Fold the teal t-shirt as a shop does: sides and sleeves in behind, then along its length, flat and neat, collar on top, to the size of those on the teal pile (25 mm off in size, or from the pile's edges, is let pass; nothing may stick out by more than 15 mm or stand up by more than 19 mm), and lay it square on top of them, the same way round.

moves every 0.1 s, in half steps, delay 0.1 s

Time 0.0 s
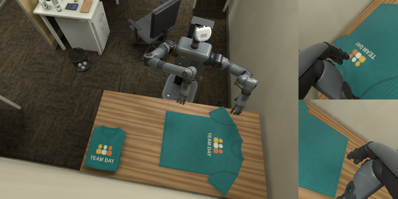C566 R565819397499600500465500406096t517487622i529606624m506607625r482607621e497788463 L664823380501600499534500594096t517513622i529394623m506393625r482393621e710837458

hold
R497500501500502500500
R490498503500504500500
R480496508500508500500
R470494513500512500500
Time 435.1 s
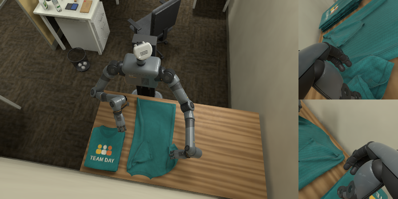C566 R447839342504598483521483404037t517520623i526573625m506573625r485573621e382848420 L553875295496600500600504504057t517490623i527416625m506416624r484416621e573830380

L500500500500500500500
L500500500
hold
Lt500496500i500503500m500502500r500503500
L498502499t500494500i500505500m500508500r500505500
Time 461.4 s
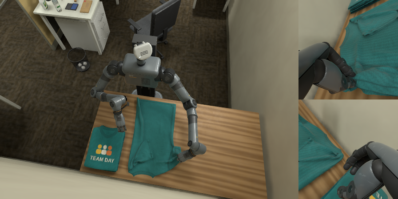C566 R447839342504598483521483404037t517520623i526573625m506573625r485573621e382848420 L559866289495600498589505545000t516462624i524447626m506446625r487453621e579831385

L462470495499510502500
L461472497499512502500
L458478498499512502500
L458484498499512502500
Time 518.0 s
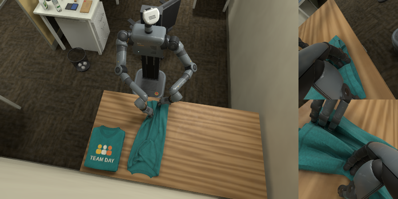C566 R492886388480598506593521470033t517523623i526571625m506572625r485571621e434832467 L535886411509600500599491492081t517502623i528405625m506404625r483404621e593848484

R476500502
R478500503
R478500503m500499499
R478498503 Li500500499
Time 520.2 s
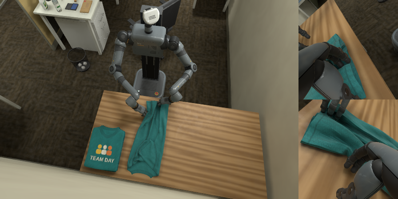C566 R476881391483598506593518467049t517514623i526579625m506580624r484580621e420835471 L535887411510600500599490492081t517502623i528405624m506404624r483404621e593848484

R492442516497520490500
R493444519497524490500 Li500500501m500500501
R494448523496526492500
R494452528496528492500 Li500501501
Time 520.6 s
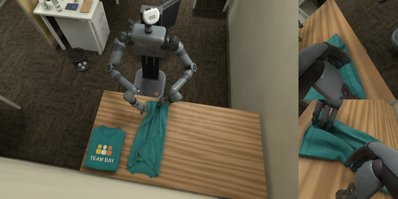C566 R474869395490599505588511453052t517513623i527581625m506581624r484581621e413837476 L535887411510600500599490492081t517502623i528404624m506404624r483404621e593848484

R496454530496530492500
R497460533496532494500
R499466538496534494500
R500472536495534496500
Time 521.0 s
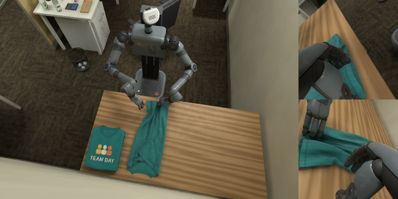C566 R474859401496600503575504434052t517513623i527581625m506581624r484581621e407841482 L535886411510600500599491492081t517502623i528405625m506404625r483404621e593848484

R501480532497530497500
R502490524499522497500
R501496515500514500500
Li500500499
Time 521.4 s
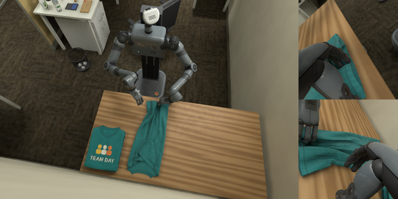C566 R474854408500600500559500419052t517513623i527581625m506581624r484581621e405845487 L535886411510600500599491492081t517502623i528405625m506404625r483404621e593848484

hold
hold
R500500500
hold
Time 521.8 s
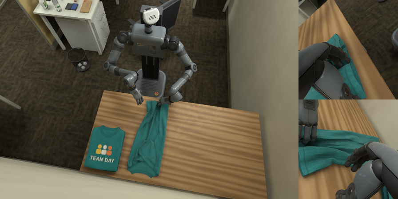C566 R474854409500600500557500418052t517513623i527581625m506581624r484581621e405845487 L535886411510600500599490492081t517502623i528405624m506404625r483404621e593848484

R503500497500496500500
R510502491502492501500 Li500500501
R516504484502486501500
R523506478503478503500 Li500501501
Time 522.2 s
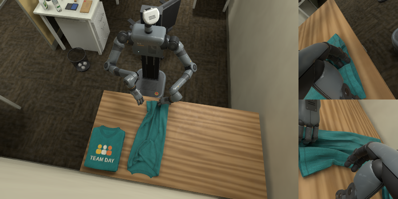C566 R475855408499600501560501420052t517513623i527581625m506581624r484581621e405844486 L535886411510600500599490492081t517502623i528404625m506404625r483404621e593848484

R529512472503472503500
R532518469503470503500
R530526470505470504500
R527530471505472504500
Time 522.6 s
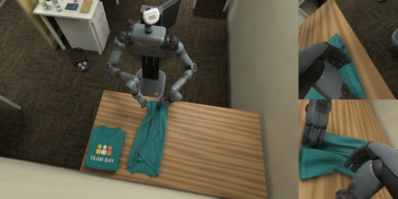C566 R481858402496600503576505435052t517513623i527581625m506581624r484581621e410840480 L535886411510600500599490492081t517502623i528405625m506404625r483404621e593848484

R525534473503474503500 Lm500501500
R522536474501474503500
R521542478501476503500
R516544480501478504500 Li500500499
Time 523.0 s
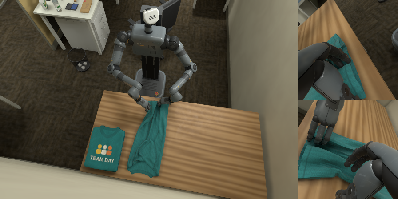C566 R486866396492600505587509452052t517513623i527581625m506581624r484581621e416837474 L535886411510600500599490492081t517502623i528405625m506404624r483404621e593848484

R510546482501480504500
R508548484501482504500
R505548487501486503500
R505546491501488503500
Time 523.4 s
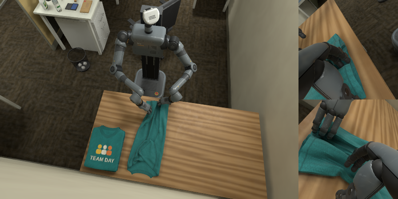C566 R488876392488599504593513465052t517513623i527581625m506581624r484582621e423835470 L535886411510600500599490492081t517502623i528405624m506405624r483404621e593848484

R502534494 Lm500500501
R501520496500496500500 Li500500501
R501510498
hold
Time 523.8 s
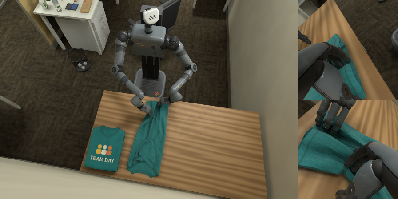C566 R489882391487599504594514470052t517513623i527581625m506581624r484581621e426835470 L535886411510600500599490492081t517502623i528404625m506404625r483404621e593848484

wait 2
R498502499
R498504499
R500506500 Lm500500499
R500510500
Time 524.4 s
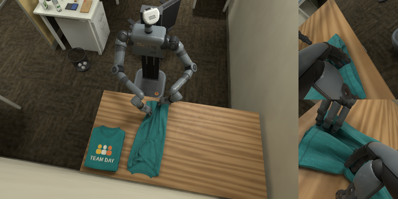C566 R489883391487599504594514470052t517513623i527581625m506581624r484581621e426835470 L535886411509600500599491492081t517502623i528405625m506404625r483404621e593848484

R500512500
R500512500
R500512500
R500512500 Li500500499
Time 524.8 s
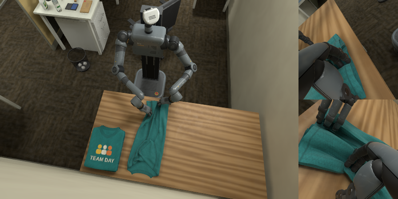C566 R489885391487599504594514470052t517513623i527581625m506581624r484581621e427835470 L535886411510600500599490492081t517502623i528405625m506404624r483404621e593848484

R500512500
R498510499
R500500500 L500500500500500500500
Rm500501501 Lm500501501
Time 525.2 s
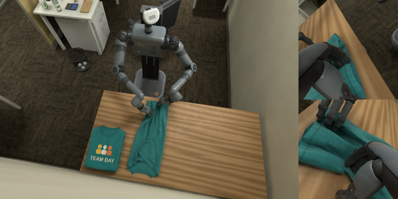C566 R489887391487599504594513470052t517513623i527581625m506580624r484581621e427836470 L535886411510600500599490492081t517502623i528404624m506404624r483404621e593848484

R498502499 Li500501501
hold
hold
hold
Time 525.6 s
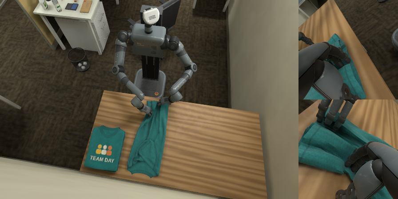C566 R489886391487599504594513470052t517512623i527581625m506581625r484581621e427836470 L535886411509600500599491492081t517502623i528405625m506405625r483404621e593848484

hold
R498502499
R496504501m500501500
R493504502
R489504500
R487504502 Lm500500499
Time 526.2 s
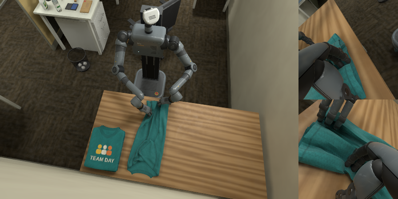C566 R488886391487599504594513470053t517512623i527581625m506582625r484582621e427836470 L535886411509600500599491492081t517502623i528405625m506405625r483404621e593848484

R484504503
R483504505
R482504504
R482502504m500499500
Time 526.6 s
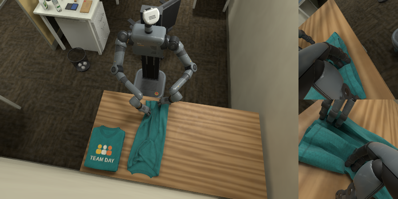C566 R485886392487599504594513470053t517512623i527581625m506582625r484582621e425837471 L535886411509600500599491492081t517502623i528405625m506405624r483404621e593848484

R482502502
R482504502 Lm500500501
R482504504
R482502504i500499499 Li500500499
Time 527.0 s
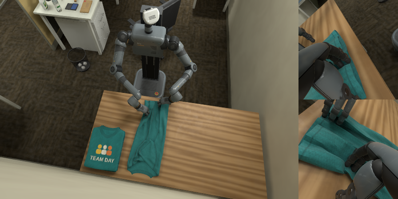C566 R482886393487599504594513470053t517512623i527581625m506581625r484582621e422837472 L535886411509600500599491492081t517502623i528405625m506404625r483404621e593848484

R482502504
R482504502
R482502502
R483502505499500502500 Li500500501
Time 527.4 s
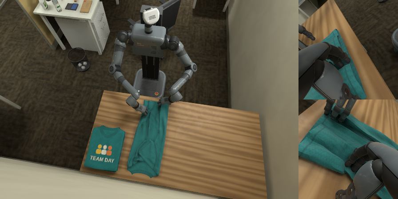C566 R479886393487599504594513470052t517512623i527581624m506581624r484582621e419838473 L535886411509600500599491492081t517502623i528405624m506405625r483404621e593848484

R483504505i500499501 Lm500500499
R482504504
R482502502i500499501m500499500
R484504503
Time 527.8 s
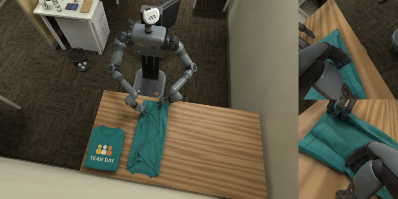C566 R475886394487599504594514470053t517512623i527581625m506581624r484582621e417839475 L535886411509600500599491492081t517502623i528405625m506404624r483404621e593848484

R487504502
R489504500
R493504502 Lm500500501
hold
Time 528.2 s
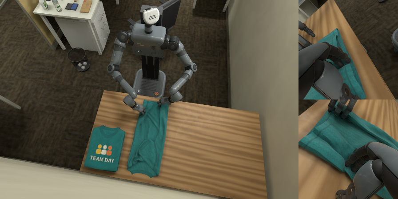C566 R473886395487599504594513470053t517512623i527582625m506581624r484582621e415839476 L535886411509600500599491492081t517502623i528405625m506404624r483404621e593848484

R496504501i500498500
hold
hold
hold
Ri500497500m500500501
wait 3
Lm500500499
Ri500499499m500500499
hold
hold
R498502499i500501500m500501500 Lm500500501
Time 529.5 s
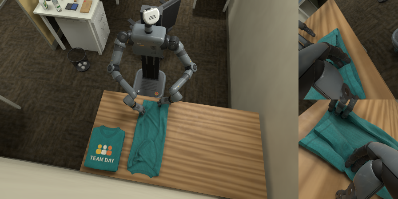C566 R473887395487599504594514470052t517512623i527580624m506581624r484582621e415839476 L535886411509600500599491492081t517502623i528405625m506404624r483404621e593848484

hold
hold
Rm500500501
hold
Ri500500501
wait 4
Li500500499
hold
Lm500501499
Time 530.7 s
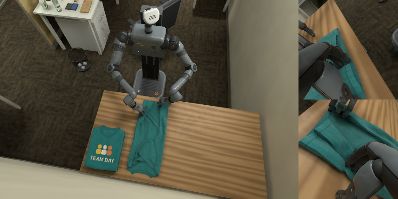C566 R473886395487599504594514470052t517512623i527580625m506581625r484582621e415839476 L535886411509600500599491492081t517502623i528405624m506404625r483404621e593848484

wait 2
Li500500501
hold
Li500501501m500500501
Ri500501500
Ri500501499
Rm500500499
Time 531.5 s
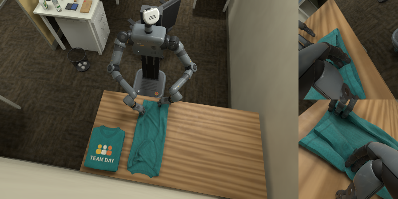C566 R473886395487599504594514470052t517512623i527581624m506581625r484582621e415839476 L535886411509600500599491492081t517502623i528405625m506405625r483404621e593848484

hold
hold
Lm500499500
Rm500500501
Ri500500501
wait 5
Li500500499
hold
hold
hold
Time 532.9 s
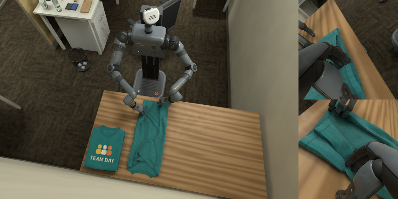C566 R473886395487599504594514470052t517512623i527581625m506581625r484582621e415839476 L535886411509600500599491492081t517502623i528404624m506404625r483404621e593848484

hold
Li500500501
hold
Li500501501
hold
hold
Rm500499500
Lm500500499
hold
hold
Ri500500499 Lm500500501
Lm500500501
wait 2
Ri500500501 Li500501499
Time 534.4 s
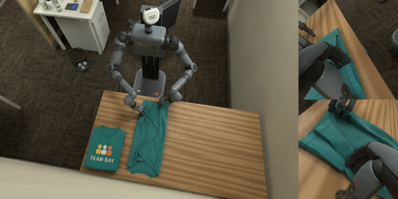C566 R473887395487599504594514470052t517512623i527581624m506581624r484582621e415839476 L535886411509600500599491492081t517502623i528405625m506404625r483404621e593848484

Rm500500501 Lt500496500m500502500r500503500
R498498499 L500496500t500491500i499506500m500508500r501508500
R498490499500502500500 L500490500t500487500i499512500m500512500r501512500
R498478499501504498500 L498476499499498502500t500494500i499513500m500512500r501511500
R500468500501504498500m500500499 L498464499499496504500t500495500i499506500m500505500r500505500
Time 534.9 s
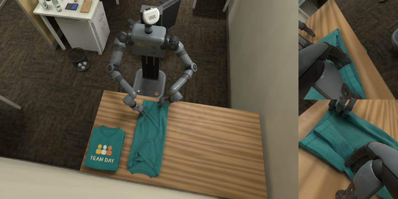C566 R473886395487599504594514469053t517512623i527581625m506581625r484582621e415839476 L535885411509600500599491492066t517494623i527411625m506412625r484412621e594847484

R501458503499506496500 L500458500499494504500r500505500
R499454502498508495500 L500456500501492504500t500488499i500505500m500502499r500505500
R499454502498510495500 L500456500501490504500t500498500i500502500m500502500r500501500
R499456504498512495500 L503454499501488504500t500493500i500505500m500504500r500504500
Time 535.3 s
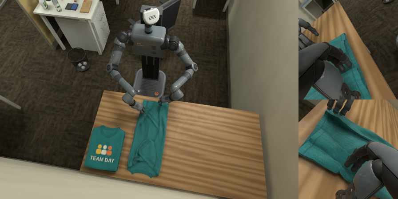C566 R473877395490599504593511465052t517512623i527581625m506581624r484582621e413838476 L535877411507600500600493496053t517487623i527418625m506417624r484420621e595846484

R498458506498514495500 L504458499501486504500t500504500i500499500m500501500r500498500
R499458508498516495500 L506458500501486504500t500503500
R499458510498516495500 L507458498501484504500m500499500
R498460512498516495500 L507458498501482504500
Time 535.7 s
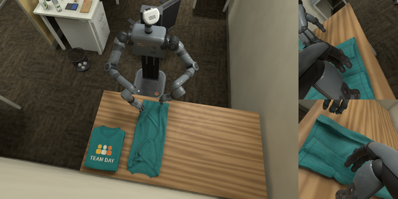C566 R472868396494600503589506455052t517512623i527581625m506581624r484582621e409838478 L535867411503600500600497506049t517486623i527420624m506420624r484420621e597845484

R497462514499518496500 L509460499501482504500
R498462516499518496500 L511462500499480504500
R500462519498520495500 L511464498499478504500
R499464521497522497500 L511464498499478504500
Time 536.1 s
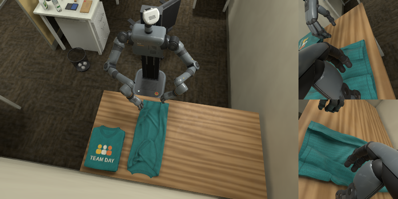C566 R472859399498600502582502443052t517512623i527581625m506581624r484582621e406839481 L537858411500600500598500520051t517487623i527420624m506419624r484419621e598844486

R496468522497522497500 L514466496499478504500
R498470525497524497500 L516470497499476504500
R499472527497526497500 L518472498499472504500
R499472527497526497500 L518472498499472504500
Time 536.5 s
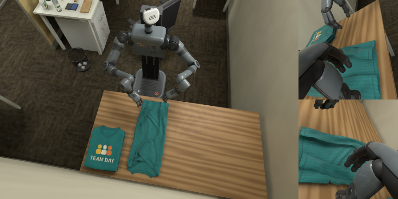C566 R472852404501600499571498430052t517512623i527581625m506581624r484582621e403841484 L540851410497600498593503537051t517487623i527420624m506419624r484419621e600843489

R498476529497526497500 L520474497499472504500
R498476531496528499500 L521478495499470502500
R496480535496530499500 L523482495499466502500
R498482535496532499500 L525482496497466503500e501510522
